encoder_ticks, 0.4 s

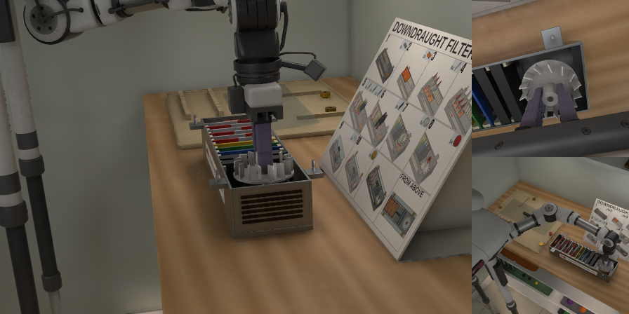R joints 24 100 98 70 78 86 -93, 567 -538 901, 0 0 -100, 0 -100 0, 21. Torso joints 603. Base. Camera 393 -1544 1232, 12 94 -30, 99 -15 -6
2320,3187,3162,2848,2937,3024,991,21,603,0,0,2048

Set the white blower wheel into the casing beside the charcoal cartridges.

2319,3178,3169,2852,2943,3014,988,0,603,0,0,2048
